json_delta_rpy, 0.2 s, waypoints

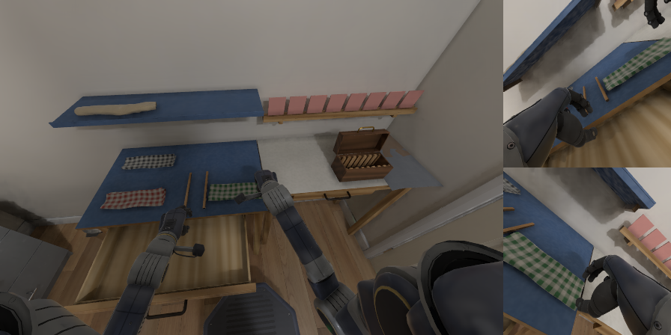R 495 -80 873, 26 1 -97, 97 4 26, 41, tips 15 19 124, 23 74 126, 6 74 125, -10 40 66, -22 39 60. L 391 204 845, 37 0 -93, -93 0 -37, 28, tips 15 -25 125, 24 -68 125, 6 -68 125, -10 -40 66, -21 -39 60. Base. Head -6 49. Camera 109 -7 1443, 66 -7 -75, -10 -100 0

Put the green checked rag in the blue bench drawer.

{"right": {"position": {"x": -1.9, "y": 0.6, "z": -1.7}, "rotation": {"roll": 0.0, "pitch": 0.1, "yaw": 0.0}, "grip": 0.70, "thumb": {"thumb_x": 0.0, "thumb_y": -16.0, "thumb_z": 0.0}, "index": {"index_x": 0.0, "index_y": 17.0, "index_z": 0.0}, "middle": {"middle_x": 0.0, "middle_y": 16.0, "middle_z": 0.0}, "ring": {"ring_x": -0.1, "ring_y": 0.7, "ring_z": -0.4}, "little": {"little_x": 0.5, "little_y": 0.7, "little_z": -0.6}}, "left": {"position": {"x": 3.5, "y": -4.1, "z": 0.3}, "rotation": {"roll": -0.5, "pitch": 0.6, "yaw": 0.0}, "grip": 0.57, "thumb": {"thumb_x": 0.0, "thumb_y": 16.0, "thumb_z": 0.0}, "index": {"index_x": 0.0, "index_y": -16.0, "index_z": 0.0}, "middle": {"middle_x": 0.0, "middle_y": -17.0, "middle_z": 0.0}, "ring": {"ring_x": 0.0, "ring_y": -0.1, "ring_z": 0.0}, "little": {"little_x": 0.6, "little_y": 0.2, "little_z": -0.4}}, "base": {"forward": 0.1, "left": 0.0, "turn_left": 0.0}, "head": {"pan": -0.1, "tilt": 0.0}}
